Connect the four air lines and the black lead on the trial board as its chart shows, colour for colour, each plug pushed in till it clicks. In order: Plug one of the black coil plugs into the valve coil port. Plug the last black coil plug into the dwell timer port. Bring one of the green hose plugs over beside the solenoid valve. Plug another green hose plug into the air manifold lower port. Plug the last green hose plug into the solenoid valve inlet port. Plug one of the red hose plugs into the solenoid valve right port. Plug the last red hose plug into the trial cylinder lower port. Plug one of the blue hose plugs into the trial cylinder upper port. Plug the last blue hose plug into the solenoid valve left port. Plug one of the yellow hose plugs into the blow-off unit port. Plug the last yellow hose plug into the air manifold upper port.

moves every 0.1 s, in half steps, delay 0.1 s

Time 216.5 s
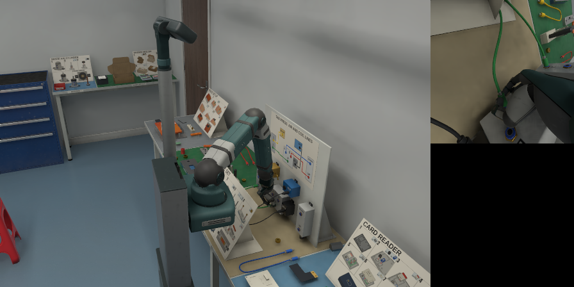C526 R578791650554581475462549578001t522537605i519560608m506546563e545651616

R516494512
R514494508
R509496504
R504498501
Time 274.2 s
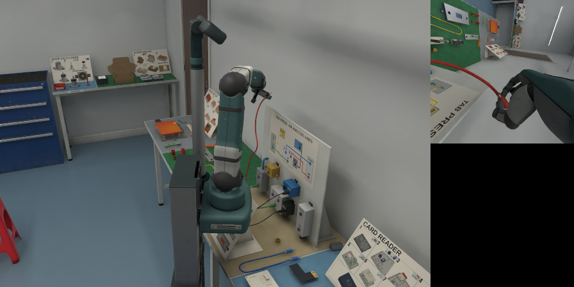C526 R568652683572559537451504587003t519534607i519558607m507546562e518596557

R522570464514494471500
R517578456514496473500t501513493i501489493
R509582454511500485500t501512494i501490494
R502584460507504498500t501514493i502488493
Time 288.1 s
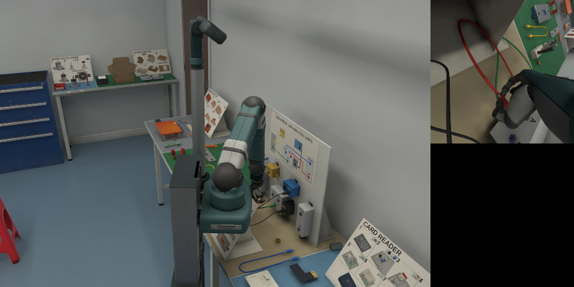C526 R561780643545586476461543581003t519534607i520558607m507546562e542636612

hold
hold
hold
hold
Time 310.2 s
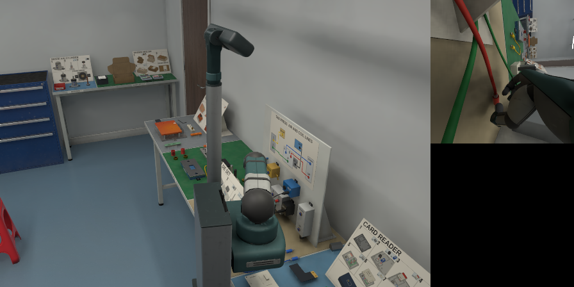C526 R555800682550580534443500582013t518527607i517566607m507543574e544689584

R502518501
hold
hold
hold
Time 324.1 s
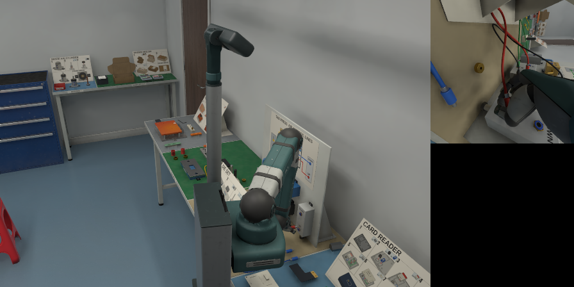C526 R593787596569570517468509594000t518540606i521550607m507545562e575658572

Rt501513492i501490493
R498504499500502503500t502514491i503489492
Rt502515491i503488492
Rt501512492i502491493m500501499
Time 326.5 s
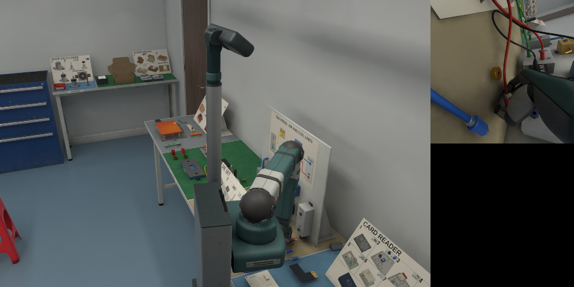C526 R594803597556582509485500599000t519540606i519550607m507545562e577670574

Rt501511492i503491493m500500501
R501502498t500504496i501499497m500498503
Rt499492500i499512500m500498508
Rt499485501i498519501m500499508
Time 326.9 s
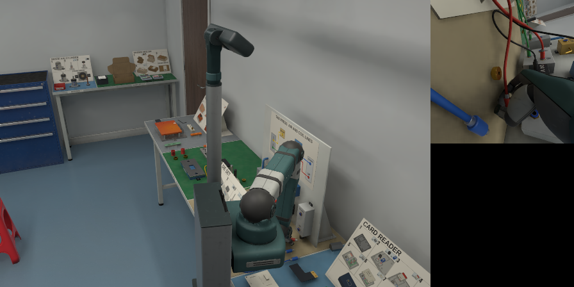C526 R594803597556582509485500599000t519540606i519550606m506545562e577670574

Rt499484502m500499508
Rt498487502m500500506
Rt499493500m500500506
R500502500t500499499i500499500m500500503
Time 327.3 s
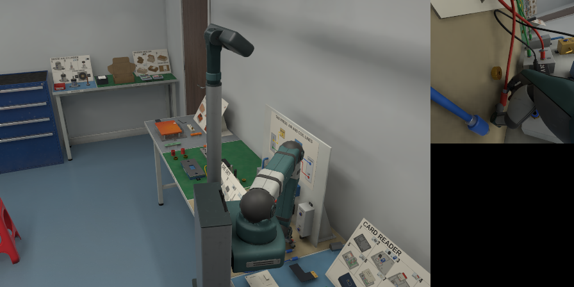C526 R594803597556582509485500599017t517524607i518569607m506543572e578670574

Rt501508497i501494498m500500499
Rt502514496i502489496m500500497
Rt501515495i502488495m500500497
Rt501510497m500500497
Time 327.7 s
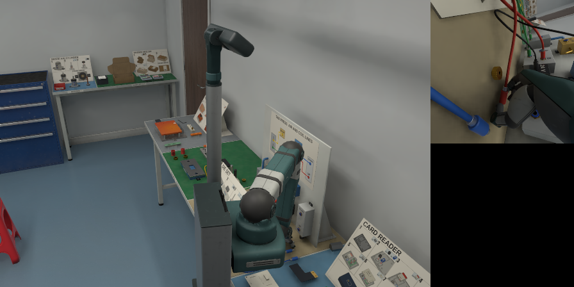C526 R594804597556582509485500599006t518532604i519562605m506543572e577670574

Rt500505499i500497499m500500497
Rt500500501i499500502m500500497
Rt500496502i499504503m500500497
Rt500495501m500500497
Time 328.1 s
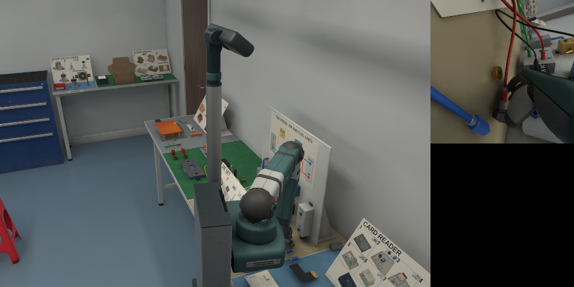C526 R594804597556582509485500599004t518534605i518561606m506543569e578670574

Rt500498501i500500501m500501498
Rt500497501i500502501m500501501
Ri500503501m500500503
Rt500497501m500500504
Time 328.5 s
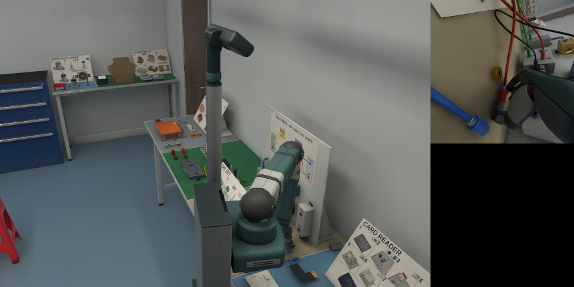C526 R594803597556582509485500599009t518530606i518563607m506544567e577670574

Rm500500504
R500500500499502502500m500500503
R500500500499504504500
R497500500500506507500i499501500m500500501
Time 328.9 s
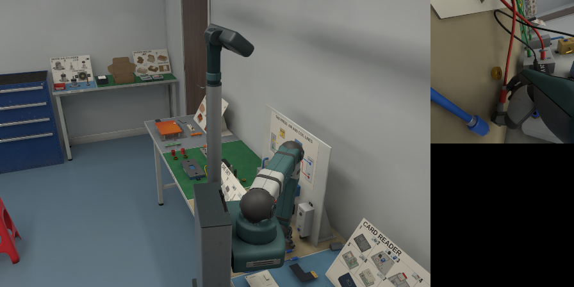C526 R594803597555583508485500599012t517528606i518565607m506544572e577669573

R494498501500508510500m500500501
R494496501501510513500
R496496502499512514500m500500502
R496498502499510514500
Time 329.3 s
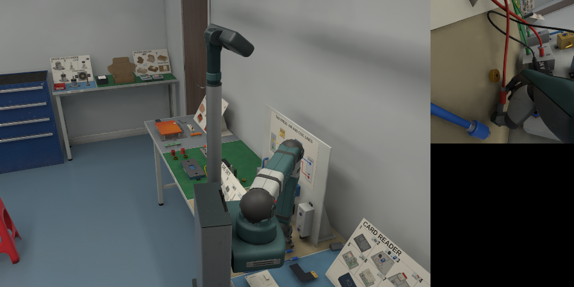C526 R593803597549587505492499600012t518528606i517566607m506544573e577667573

R494498501499510512500
R494498501499510512500
R494498501499510512500
R496500502499510512500
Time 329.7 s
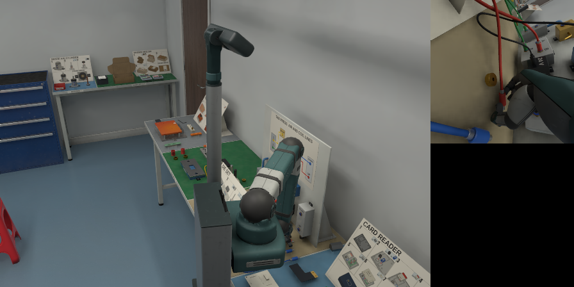C526 R592803597542591501499499600013t518528607i517566607m506544574e577666573

R496500502500510510500
R497500500500506507500
hold
hold
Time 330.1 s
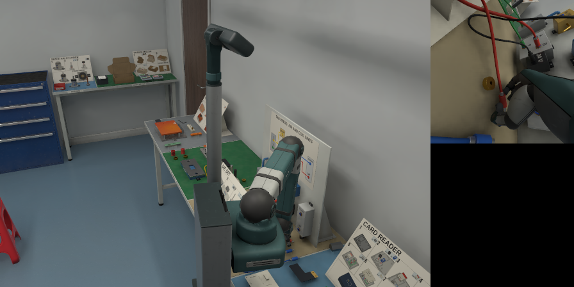C526 R591803597535594498505500600013t518528607i517566607m506544574e577664573

R497500500t500503500i500497501
Rt500505500i500495501
R497500500i501495500
Ri501494500
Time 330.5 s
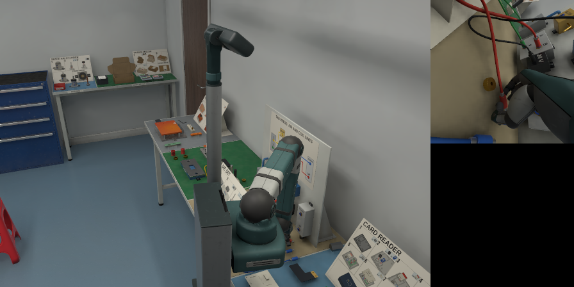C526 R590803597535594498505500600007t518532607i518563608m506544574e576664573

Ri501494500
Rt500501500
Rt500502498i500496497m500500499
Rt501508495i501492494m500500497
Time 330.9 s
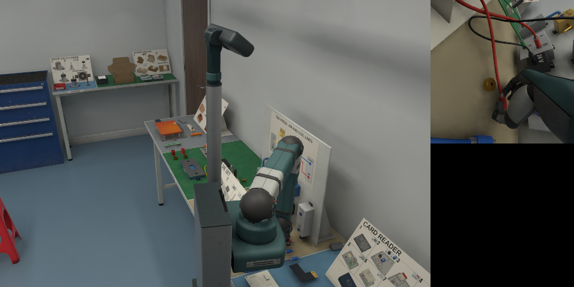C526 R590803597535594498505500600004t517532607i518559609m506544574e576664573

Rt502513493i503489492
Ri502490494m500500497
Rt501513494i502487494m500500497
Rt501511496i500489495m500500497
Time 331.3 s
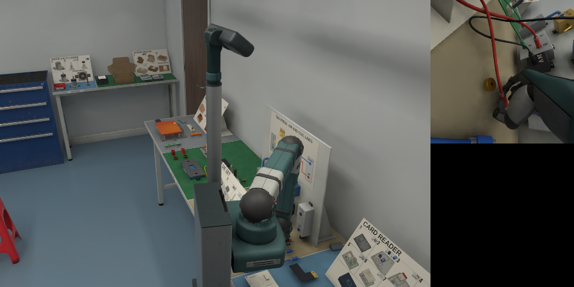C526 R590803597535594498505500600002t518534605i520558607m506544571e576664573

Rt501506498i501493497m500500497
Rt501504499i500494498m500500497
R498496499i500494497m500500497
R498486499498498499500t502505498m500500497
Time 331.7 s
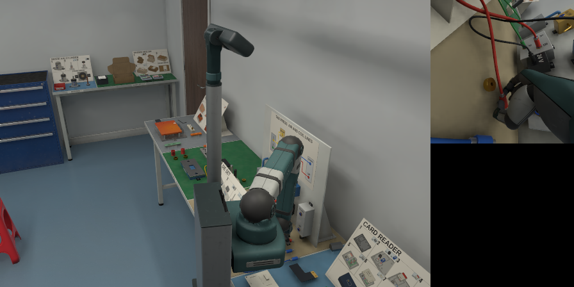C526 R590803597535594498505500600002t517534606i518558608m506544567e576664573

R496474499497494498500t501506497m500500497
R494466501491486491500
R491466499487476488500
R492474501483472485500m500501499
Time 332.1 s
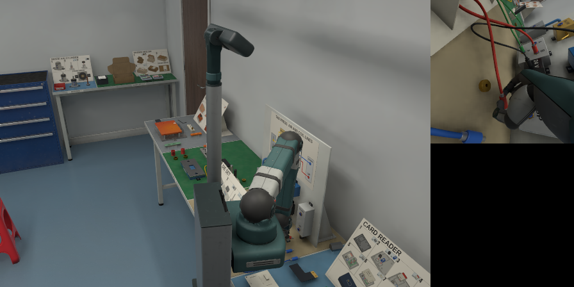C526 R589796597540592497494506600002t518534606i518558608m506544563e574657572

R492480501483470485500
R492482501483468485500
R492486501483468485500
R493486502483468485500
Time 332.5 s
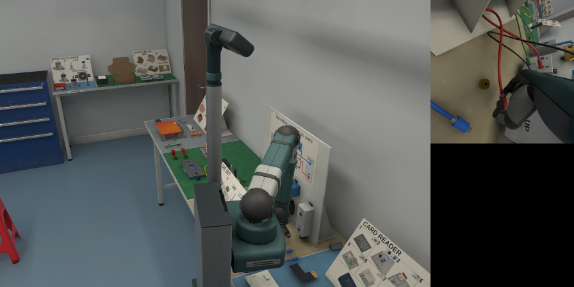C526 R588792597551586496473520594003t518534606i518558608m506545563e571651572

R496486502482470487500
R499488502484470488500
R500488503487472488500
R500490503490478490500
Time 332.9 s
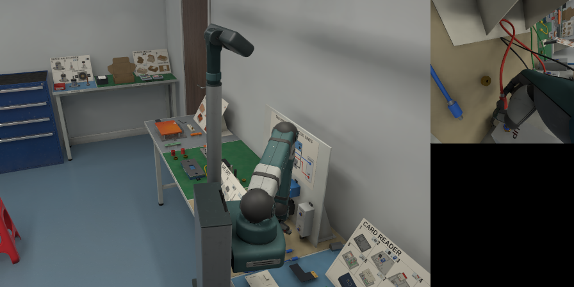C526 R588790598560580499456534583003t518534606i518558608m506545563e569648571

R502494501492484494500
R502496501
R502498501498498499500
hold
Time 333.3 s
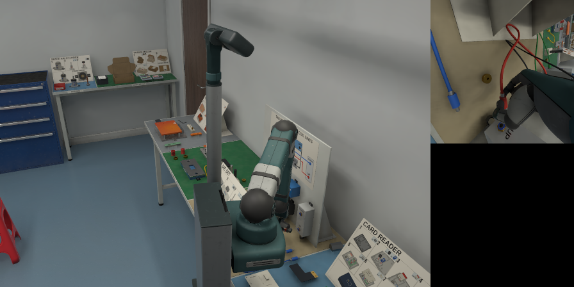C526 R588788598562578500451538579003t518534606i518558608m506545563e569647571

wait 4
Rt501505498i502492496
hold
hold
Rt500505498
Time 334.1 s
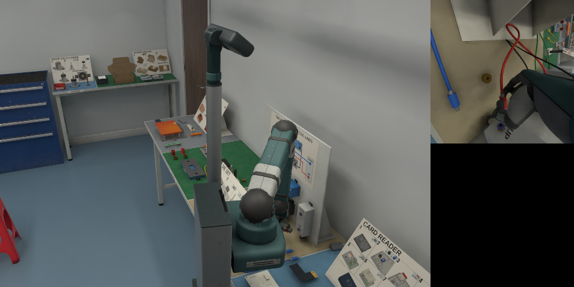C526 R588788598563578500451539578003t518534606i519558608m506545563e569647571

hold
hold
hold
hold
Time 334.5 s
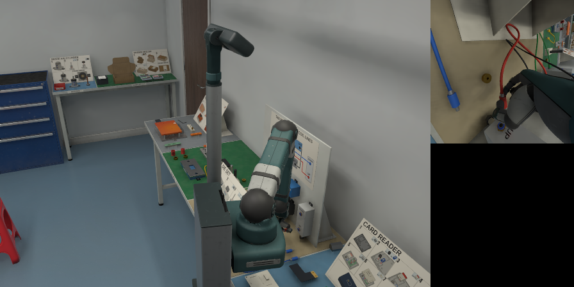C526 R588788598563578500451538578003t518534606i519558608m506545563e569647571

hold
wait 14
R506500492500502500500
R512498487500504500500
R519498487500506500500
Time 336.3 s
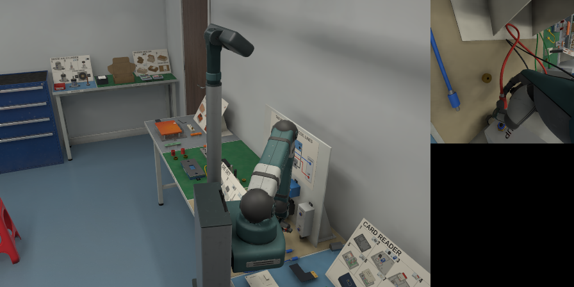C526 R589789597563578500452539579003t518534606i519558608m506545563e570646570

R523498489500506500500
R522498494500506500500
R517498500
hold
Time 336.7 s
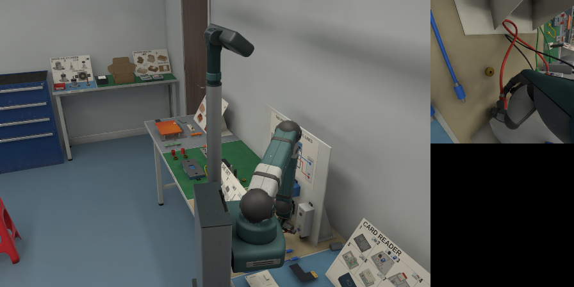C526 R593788596562578497456538581003t518534606i519558608m506545563e572646569

R503500500
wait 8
R500500500
hold
hold
R500500500497496500500
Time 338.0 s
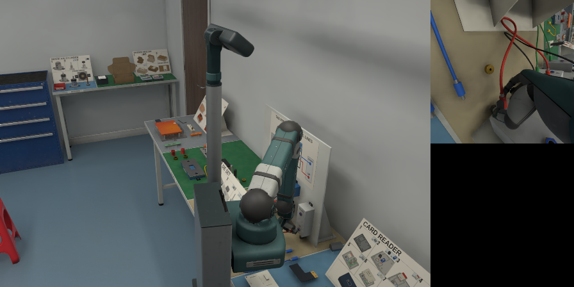C526 R594788596563578497456539581003t518534606i519558608m506545563e573646569

R501500498494492498500
R503500500494492498500
R504500501497494498500t501505499i500492495
R504500501498496499500
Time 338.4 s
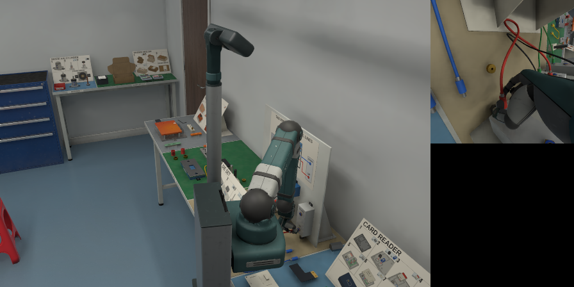C526 R595788596564577497453542577003t518534606i519558608m506545563e573646569

R504500501
R504498501
R504498501499500502500
R506500502
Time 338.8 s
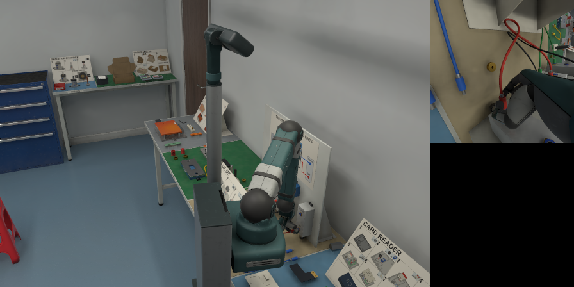C526 R596788596564577497452543577003t519533607i518557607m506545563e573646568

R505500504500500500500
R503500502t500508496
R503500502t500510495i502491495
Rt500511494i502489494
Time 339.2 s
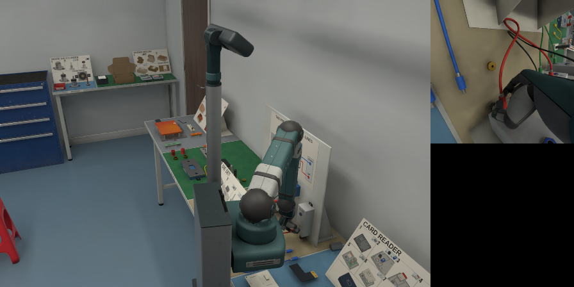C526 R596788596564577497452543576003t519533606i519557607m506545563e574646568

Rt501512494i503488493
Rt501516492i503485491
R502500504t501520489i504481488
R504498505t501521488i504481487
